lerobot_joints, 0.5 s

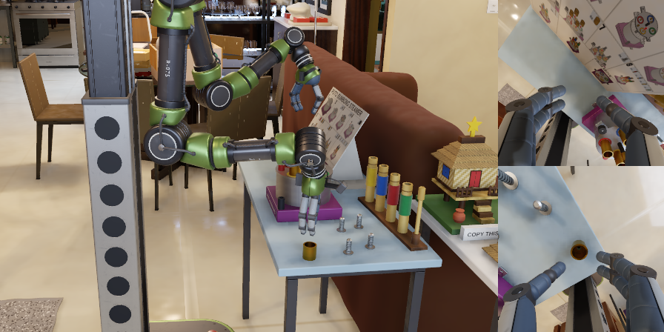R joints 14 -12 110 36 -90 103, 396 -241 857, -3 -4 -100, -41 -91 5, 45, tips 0 -31 145, 12 31 147, -12 31 147. L joints 27 8 113 39 -104 123, 490 358 1011, 0 1 -100, 70 -72 -1, 45, tips 0 32 146, 12 -30 147, -12 -31 147. Torso joints 710. Base. Camera 103 -1559 1501, 9 94 -34, 100 -9 1
{"right_j1.pos": 14.4, "right_j2.pos": -12.5, "right_j3.pos": 109.8, "right_j4.pos": 36.5, "right_j5.pos": -89.9, "right_j6.pos": 102.6, "right_grip.pos": 36, "right_thumb_x.pos": 0.0, "right_thumb_y.pos": -31.4, "right_thumb_z.pos": 145.1, "right_index_x.pos": 11.5, "right_index_y.pos": 30.6, "right_index_z.pos": 146.9, "right_middle_x.pos": -11.5, "right_middle_y.pos": 30.8, "right_middle_z.pos": 147.0, "left_j1.pos": 27.4, "left_j2.pos": 8.5, "left_j3.pos": 113.4, "left_j4.pos": 38.8, "left_j5.pos": -104.1, "left_j6.pos": 122.6, "left_grip.pos": 36, "left_thumb_x.pos": 0.0, "left_thumb_y.pos": 31.8, "left_thumb_z.pos": 145.7, "left_index_x.pos": 11.5, "left_index_y.pos": -30.4, "left_index_z.pos": 146.9, "left_middle_x.pos": -11.5, "left_middle_y.pos": -30.7, "left_middle_z.pos": 146.8, "t1.pos": 710.1, "forward.pos": 0.0, "left.pos": 0.0, "turn_left.pos": 0.0}

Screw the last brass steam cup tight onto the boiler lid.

{"right_j1.pos": 14.8, "right_j2.pos": -12.3, "right_j3.pos": 111.1, "right_j4.pos": 36.3, "right_j5.pos": -89.7, "right_j6.pos": 104.9, "right_grip.pos": 45, "right_thumb_x.pos": 0.0, "right_thumb_y.pos": -37.4, "right_thumb_z.pos": 146.1, "right_index_x.pos": 11.5, "right_index_y.pos": 36.6, "right_index_z.pos": 146.9, "right_middle_x.pos": -11.5, "right_middle_y.pos": 36.8, "right_middle_z.pos": 147.0, "left_j1.pos": 27.4, "left_j2.pos": 8.5, "left_j3.pos": 113.4, "left_j4.pos": 38.8, "left_j5.pos": -104.1, "left_j6.pos": 122.6, "left_grip.pos": 36, "left_thumb_x.pos": 0.0, "left_thumb_y.pos": 31.7, "left_thumb_z.pos": 145.8, "left_index_x.pos": 11.5, "left_index_y.pos": -29.9, "left_index_z.pos": 146.9, "left_middle_x.pos": -11.5, "left_middle_y.pos": -31.5, "left_middle_z.pos": 146.7, "t1.pos": 708.7, "forward.pos": 0.0, "left.pos": 0.1, "turn_left.pos": 0.0}
